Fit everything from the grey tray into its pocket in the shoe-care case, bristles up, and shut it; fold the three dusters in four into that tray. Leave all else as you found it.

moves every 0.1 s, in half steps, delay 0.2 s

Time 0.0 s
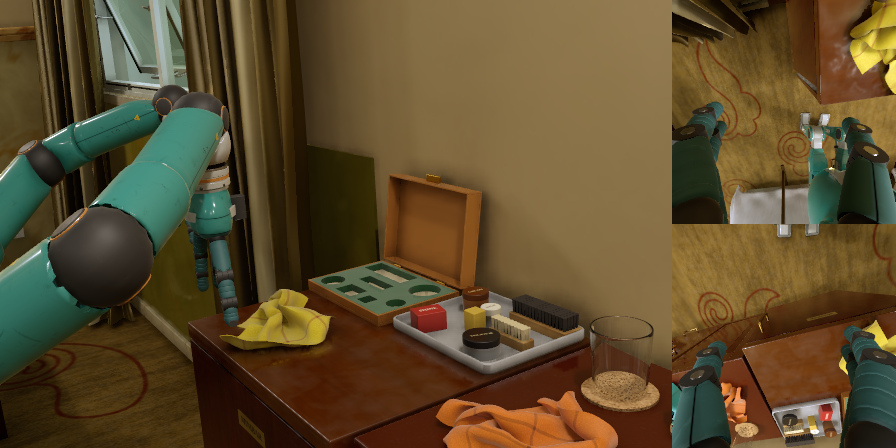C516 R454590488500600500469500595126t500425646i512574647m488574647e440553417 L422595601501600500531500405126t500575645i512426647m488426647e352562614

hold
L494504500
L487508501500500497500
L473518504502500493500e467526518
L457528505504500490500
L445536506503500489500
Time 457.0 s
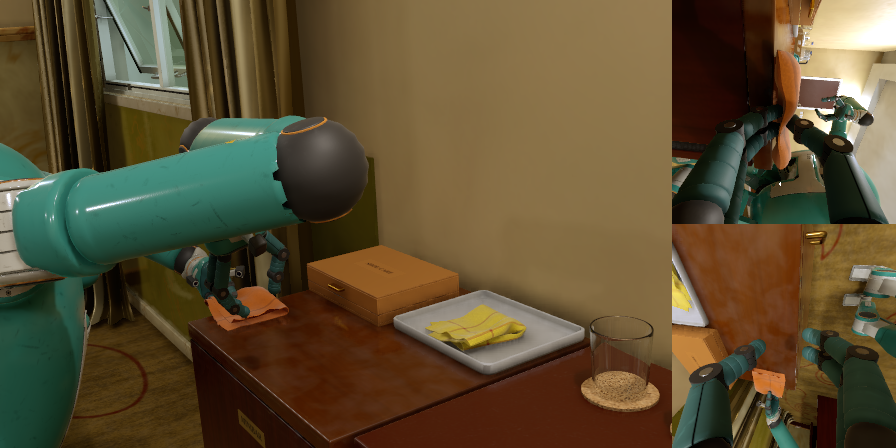C516 R464595501513595528417526450040t500471646i512528647m488528647e492537419 L440629594551509415505400492001t500510647i512492648m488492648e356580617

Lt500486495i500508496m500509496
Lt500483492i500510494m500513494
hold
hold
Lt500484493
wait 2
L500496500
L500490500501500501500
L501478499504500501500
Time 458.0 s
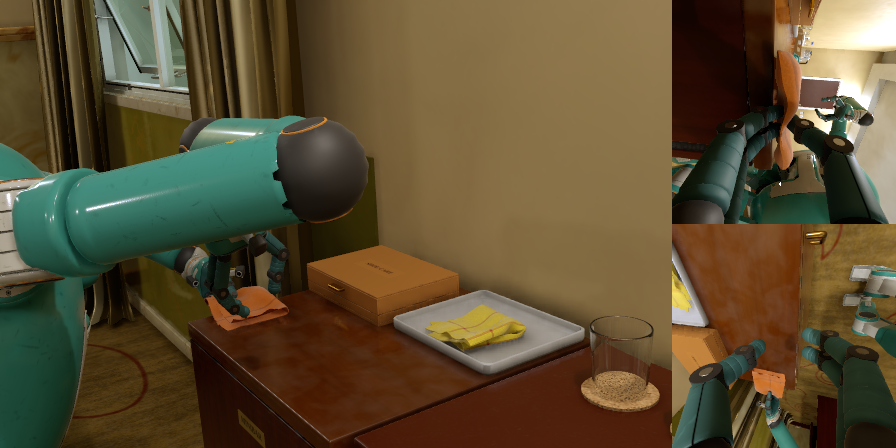C516 R464596501513595528417526450040t500471646i512528647m488528647e492537419 L440629594551509415505400492000t500509647i512493648m488492648e356580617

L501466496507500504500
L503458494508498506500e483452514
L503454494508496506500e481446512
L503450492508492506500
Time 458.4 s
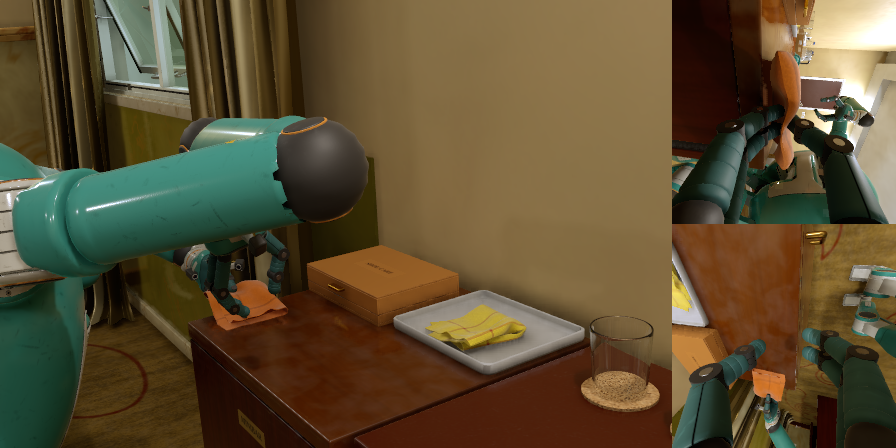C516 R464596501513595528417526450040t500471646i512528647m488528647e492537419 L440625594551512415506401489000t500509647i512493648m488492648e354576618

L507442490510488507500
L509440486511482509500
L510438485513478510500
L513440485513478510500
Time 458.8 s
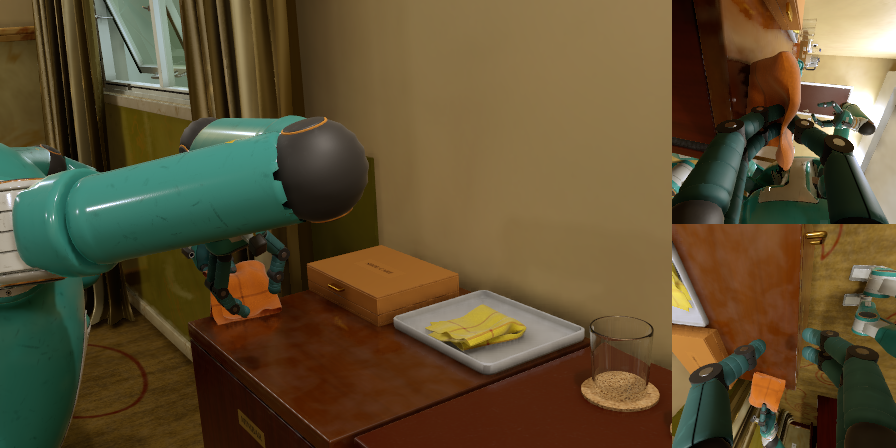C516 R464595501513595528417526450040t500471646i512528647m488528647e492537419 L441614592555521419512402483000t500509647i512492648m488492648e348564621

L514442483511478509500
L514454483508476509500
L516466485506474506500
L520478486504474504500
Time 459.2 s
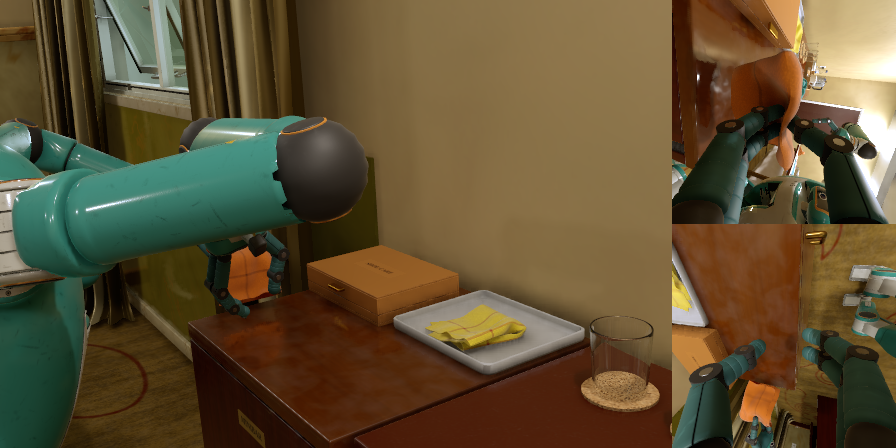C516 R464596501513595528417526450040t500471646i512528647m488528647e492537419 L444602589566532431522405477000t500509647i512492648m488492648e339550620

L521484485503474506500
L523488483503472506500
L523488483503472506500
L521488485503474506500
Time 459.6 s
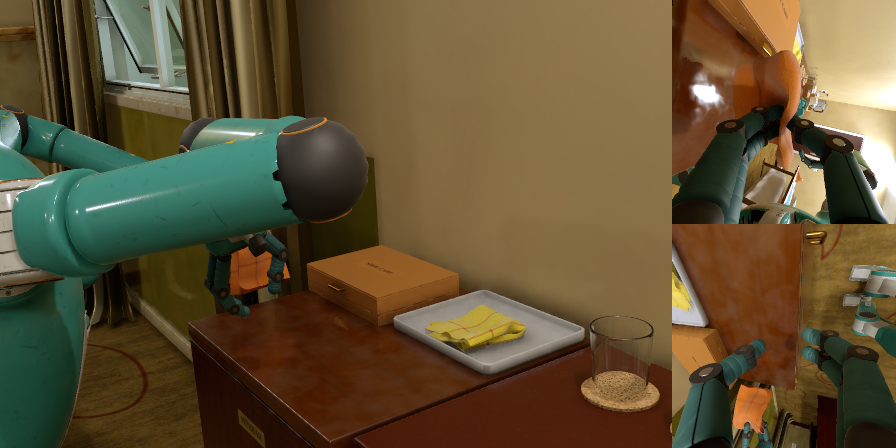C516 R464596501513595528417526450040t500471646i512528647m488528647e492537419 L449596586576537446531407479000t500509647i512492648m488492648e336544619

L520488486501476504500
L520488486503478503500
L519490488503478503500
L519488488503478503500e531466498
